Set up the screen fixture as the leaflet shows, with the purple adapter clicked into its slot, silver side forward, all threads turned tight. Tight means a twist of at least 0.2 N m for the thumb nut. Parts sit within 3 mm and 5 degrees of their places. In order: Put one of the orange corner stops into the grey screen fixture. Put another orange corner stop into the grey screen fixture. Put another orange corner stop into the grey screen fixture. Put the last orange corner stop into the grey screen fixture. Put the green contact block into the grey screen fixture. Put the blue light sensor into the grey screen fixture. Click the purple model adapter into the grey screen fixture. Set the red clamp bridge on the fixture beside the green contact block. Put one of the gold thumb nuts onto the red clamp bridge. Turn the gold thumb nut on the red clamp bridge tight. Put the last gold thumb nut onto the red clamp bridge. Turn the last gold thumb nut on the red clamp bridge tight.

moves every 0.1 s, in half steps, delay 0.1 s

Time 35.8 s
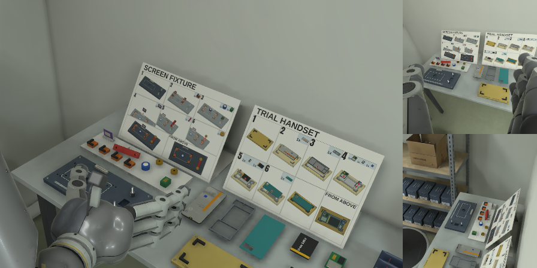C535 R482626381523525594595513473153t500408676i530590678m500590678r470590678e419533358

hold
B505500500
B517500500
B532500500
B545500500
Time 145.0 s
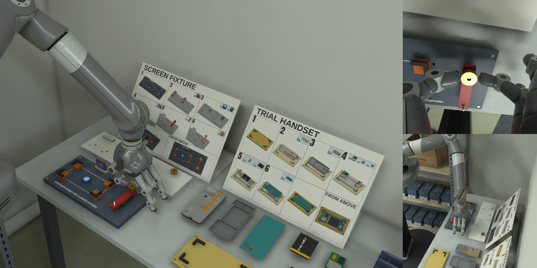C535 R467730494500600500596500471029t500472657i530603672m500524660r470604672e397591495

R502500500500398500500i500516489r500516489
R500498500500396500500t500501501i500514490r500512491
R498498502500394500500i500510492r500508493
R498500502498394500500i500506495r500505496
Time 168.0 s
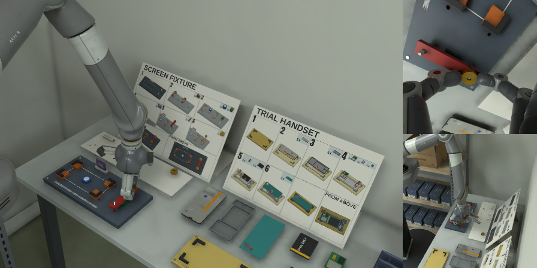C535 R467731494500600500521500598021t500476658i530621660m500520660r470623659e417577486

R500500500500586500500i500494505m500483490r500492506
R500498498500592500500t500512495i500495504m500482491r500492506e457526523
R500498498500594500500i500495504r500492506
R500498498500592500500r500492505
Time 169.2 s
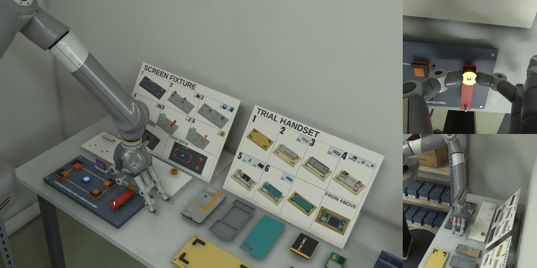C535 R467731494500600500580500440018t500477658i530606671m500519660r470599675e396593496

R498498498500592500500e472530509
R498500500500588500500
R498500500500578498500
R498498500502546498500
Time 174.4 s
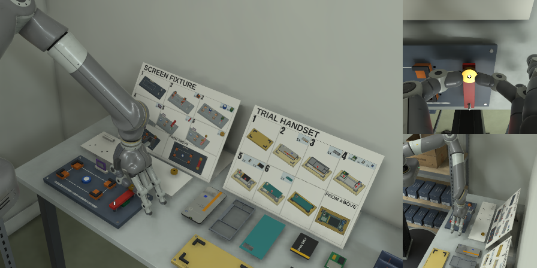C535 R467731493500600500573500431017t500477657i530601674m500518659r470598675e395594496

R504500503500502500500
Ri500498501
Ri500497501r500499500
R504500503500506500500
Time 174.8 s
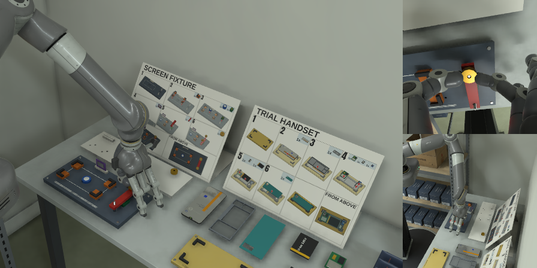C535 R467731493500600500570500429017t500477657i530599675m500518659r470595677e395594496

R504500503500542500500
R502502500500576500500i500497501
R500502500498560500500
R502502500498524500500
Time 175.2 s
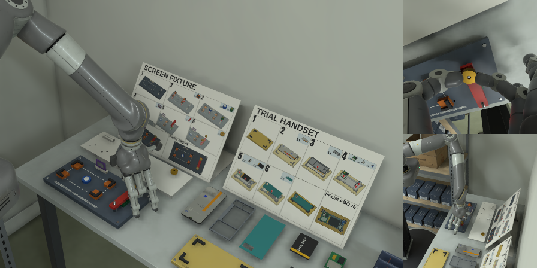C535 R467730493500600501541501409018t500478657i530596676m500518659r470594676e392597497

hold
hold
Rt500508496m500486493
R500504498t500501500m500498500
Rt500499500m500501500
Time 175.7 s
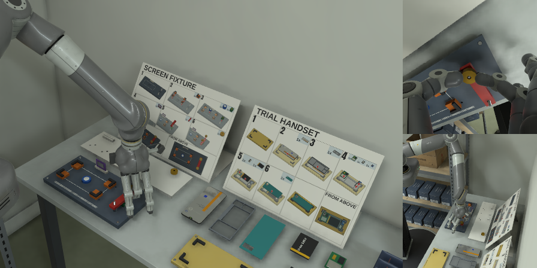C535 R467730493500600500537500407018t500477657i530595676m500518660r470594676e392597497

R500500500t500497500m500502500
R500492500t500496500m500503500e492502501
R502484500t500493501i500507497m500507499r500507497
R511470508i500518490m500508500r500518490
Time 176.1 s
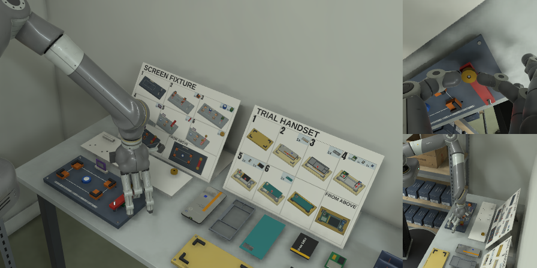C535 R467729493500600500537500407027t500473657i530596676m500523660r470596676e391596497

R524462523500502500500t500496500i500520488m500506500r500520488
R543468545t500499500i500518488r500518488
R562482562500502500500i500513491r500512491
R570498570500502500500i500509493r500509493
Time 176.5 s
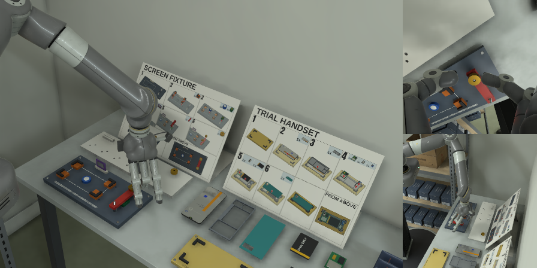C535 R476722502500600500535500406036t500469657i530619661m500529660r470618662e395596497

R574508573500502500500
R570514570r500503497
R563520565502502498500i500501499r500502499e551556501
R553526553502504498500i500501499
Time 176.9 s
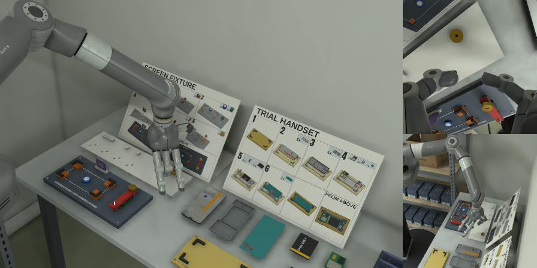C535 R491725518500600499534499406036t500469658i530624658m500529660r470624657e408607497

R541530542
R529528530
R517526517
R507518507
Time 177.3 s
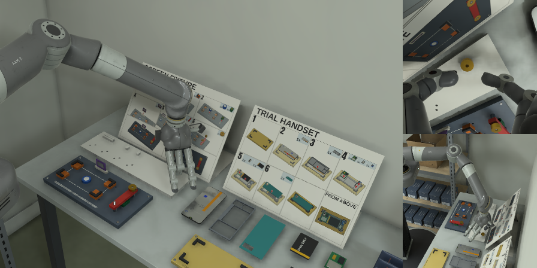C535 R498731524500600499533499406036t500469658i530625657m500529660r470625657e415616497

R502510502
hold
hold
hold
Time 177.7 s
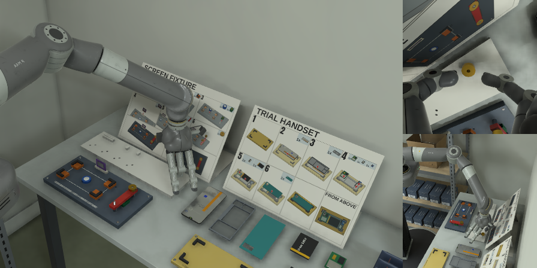C535 R498733525500600500533500406036t500469658i530625657m500529660r470625657e416617496

R500508500500506500500
R500516500500510500500
R500524500500508500500
R500526500500506500500
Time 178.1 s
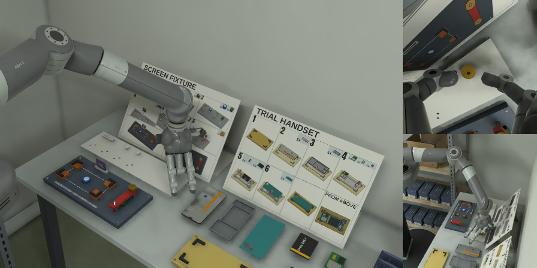C535 R498736525500600500528500404036t500469658i530625657m500529660r470625657e416619496

R500520500
R500510500
hold
hold
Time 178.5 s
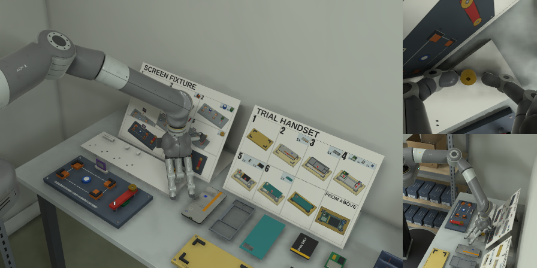C535 R498739525500600500526500404036t500469658i530625657m500529660r470625657e417621496

Rt500504500m500496500
Rt500505500m500495500
Rm500495500
Rt500503500m500495500
Rt500503500m500495500
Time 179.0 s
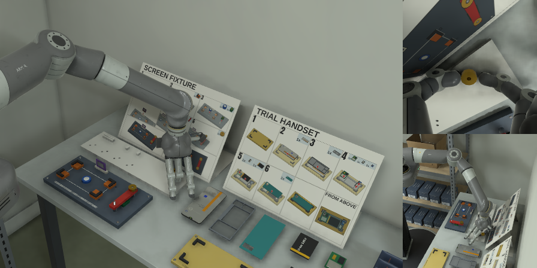C535 R498738525500600500527500404026t500474658i530625657m500523660r470625657e417621496

Rm500495500
Rt500499500m500499500
Rt500500499i500498502m500497498r500498502
Rt500502498i500493506m500495497r500493506
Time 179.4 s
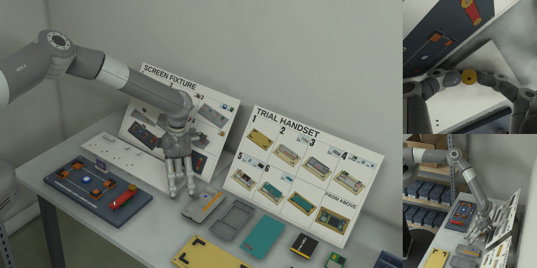C535 R498738525500600500527500404024t500474658i530624657m500521660r470624657e417621496

Ri500493506
Rt500504499i500492506m500495499r500492506
R500492500i500492506r500492506
R498484498i500492506m500495498r500492506
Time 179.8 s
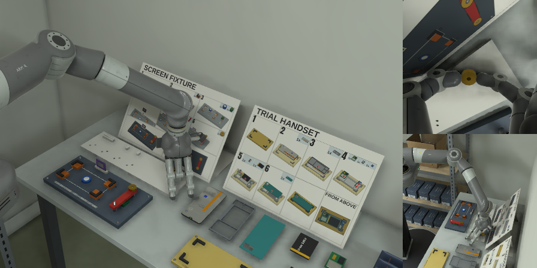C535 R498738525500600500527500404022t500475657i530615665m500520660r470615665e417621496

R495472493500494500500t500504499i500492505m500494498r500492505
R488462486500486500500i500492505r500492505
R473460471500470500500i500492505r500492505e469446504
R458464454500454500500i500492505r500492505e461434503
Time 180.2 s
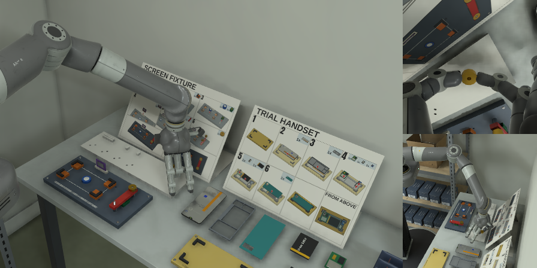C535 R495731521500600500538500408021t500476658i530605672m500520660r470605671e412612497

R446468441500442500500e462426499
R441472434498434500500e465422493
R440476430498432500500e472422489
R439480432498432502500
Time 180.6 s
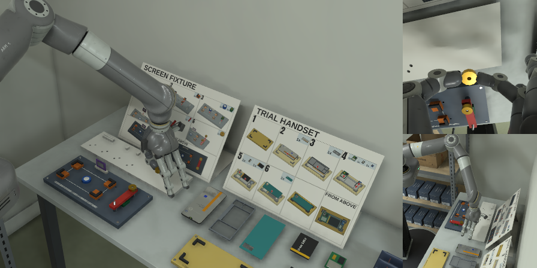C535 R483725507501600501577500436021t500476658i530599675m500520660r470599675e405595496

R439486432498432502500
R439490432498430502500
R439492432498432502500
R441494432498434500500
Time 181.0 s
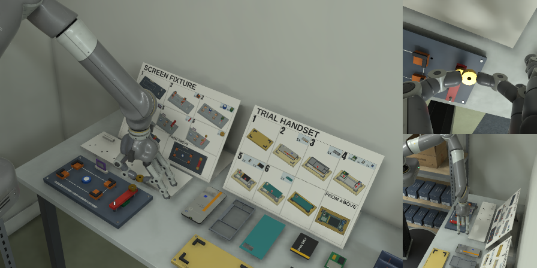C535 R469722492501600501599499484021t500476658i530599675m500520660r470599675e404578490

R447498437498438500500
R451504444498446502500e510466477
R459512456498456502500e513482486
R470518466498466500500
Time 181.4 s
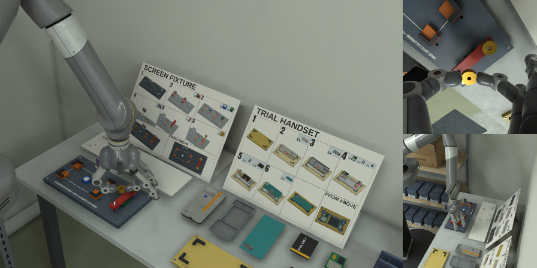C535 R459723480501600501597499525021t500476658i530599675m500520660r470599675e407569484

R483520481498480500500
R494520491500492502500
R496514497m500493497
hold
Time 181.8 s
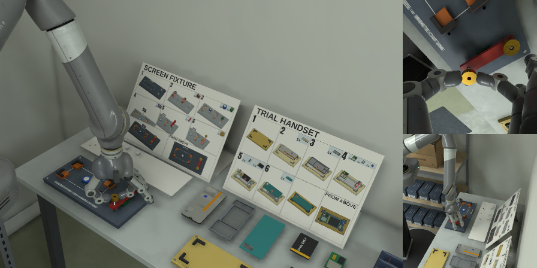C535 R456727477501600500594499535021t500476658i530599675m500520660r470599675e410570484

hold
hold
R502502498500500498500i500500499m500492496r500500499
R500504498501500496500t500504499
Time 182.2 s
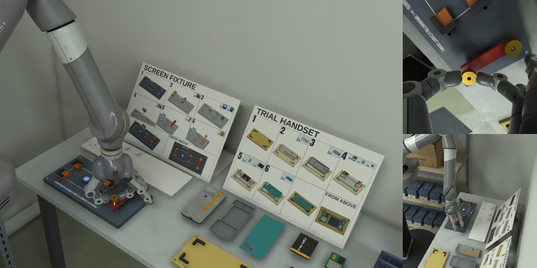C535 R456727477501600500594499535021t500476658i530599675m500519660r470599675e410570484

R498506498t500505499i500499500m500491496r500499500
R500506500t500505498i500496502r500496502
R502508500
R500508500
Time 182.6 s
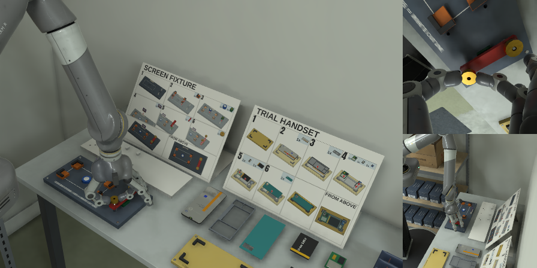C535 R456729477502600501594498534020t500476658i530596676m500519660r470596676e411571485

R498508500
R500508500500502498500
R500504500500516498500
R500502498500532500500
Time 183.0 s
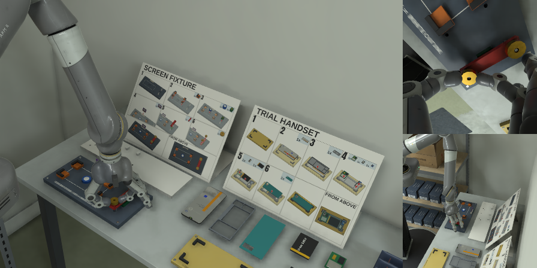C535 R456730477503600500595497530020t500476657i530595677m500519660r470595676e411573485

R500502498502554500500
R500502498500574500500e475516514
R500500498500586500500e459528521
R498500500500592500500
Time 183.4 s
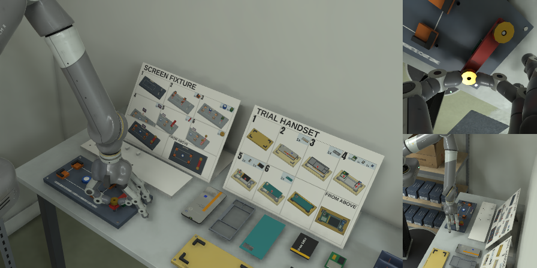C535 R456730477503600499598497478020t500476657i530595677m500519660r470595677e405576488

R498502500500592500500
R500502500500592500500
R500500500500592500500
R500500500500594498500
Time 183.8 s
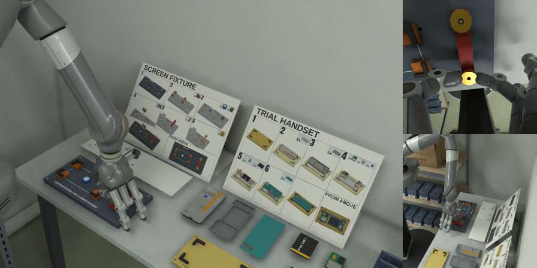C535 R456730477501600498560497420020t500476657i530595677m500519660r470595677e400580491

R500502500500594498500
R500502500500596500500
R500502502500596500500
R500502502500598500500
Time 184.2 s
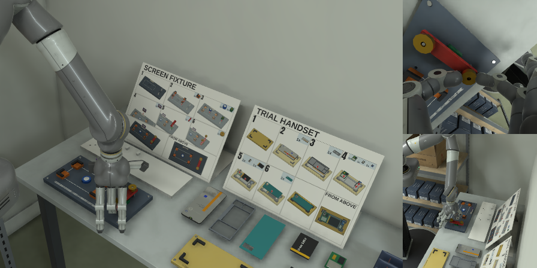C535 R456730477500600497490497401020t500476657i530595677m500519660r470595677e395584493

R500500500500600500500e480524510
R500502502500600500500
R500502500500600500500
R502500500500600500500
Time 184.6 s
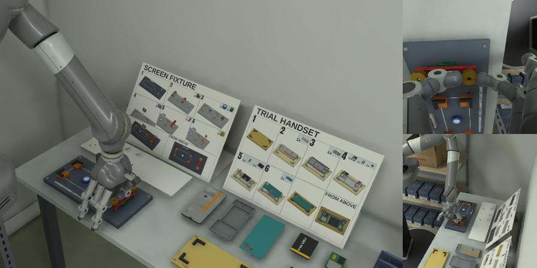C535 R455730477498600498424497435020t500476657i530595677m500519660r470595677e392589495

R502502500500600500500e478528508
R500502502500590500500e472532509
R502500500500576500500
R502502500500548500500
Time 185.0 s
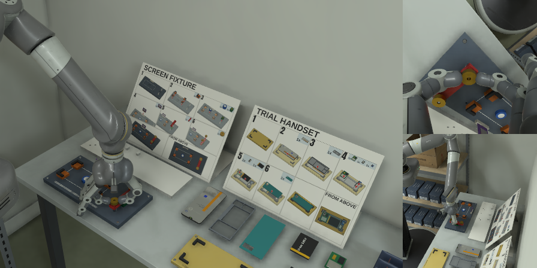C535 R455730477497600500400497499020t500476657i530595677m500519660r470595677e387594496

R500502500500518500500
hold
hold
R500500500500494500500t500503499m500494497
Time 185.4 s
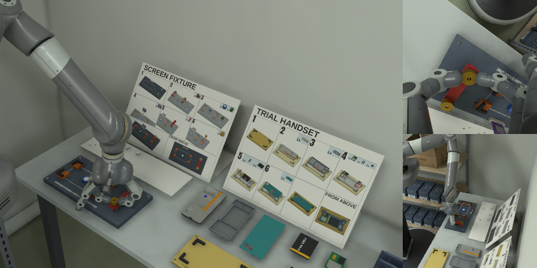C535 R455730477497600500400497507019t500476657i530595677m500519660r470595677e387595496

R500500500500484498500t500501500m500498500
R500502498502460498500t500499500m500501500
R500502498502436500500t500497500m500502500
R500502498500418500500t500496500m500503500
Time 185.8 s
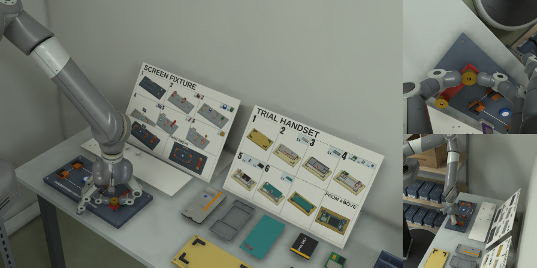C535 R456730477498600500402498478023t500475658i530595677m500521660r470595677e388593496

R500500500502410498500
R500498500502406498500m500502500e511486496
R500500498500404500500t500501500i500507497m500503500r500507497
R502500498500404500500t500501500i500517491r500517491
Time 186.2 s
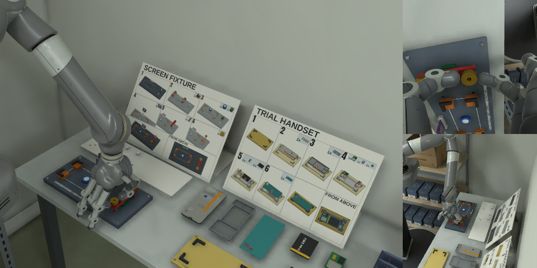C535 R456731477499600500441499419029t500472657i530596676m500524660r470596676e391590495

R502500500502406500500i500521487r500521487
R500498498502406500500i500518487r500518488
R500498498502406498500i500511491e511486494
R500500500502406498500i500508493r500508493
